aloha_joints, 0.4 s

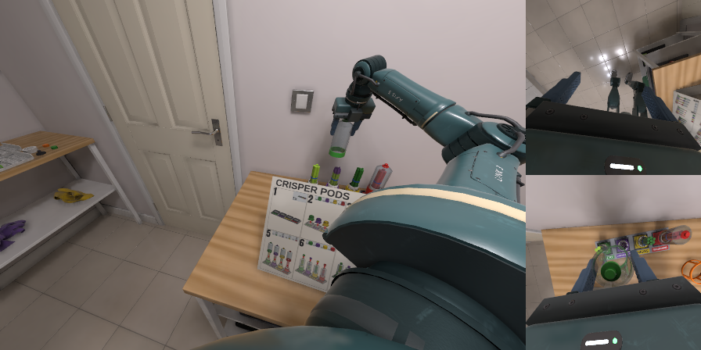R joints 62 95 -42 81 -102 94 32, 363 -672 327, 22 -25 -94, -73 -68 1, 59. L joints 129 42 -111 89 117 -97 43, 473 236 385, 0 0 -100, 0 -100 0, 110. Torso joints 426. Base. Head -41 36. Camera 95 -57 570, 61 -53 -58, -66 -75 0
[2.244, 0.741, -1.935, 1.550, 2.050, -1.696, 0.748, 1.00, 1.080, 1.653, -0.732, 1.419, -1.783, 1.638, 0.557, 0.53, 0.426, 0.000, 0.000, 0.000, -0.716, 0.625]

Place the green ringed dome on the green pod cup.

[2.245, 0.742, -1.935, 1.551, 2.050, -1.696, 0.749, 1.00, 1.015, 1.538, -0.757, 1.350, -1.746, 1.485, 0.258, 0.49, 0.427, 0.000, 0.000, 0.000, -0.718, 0.625]
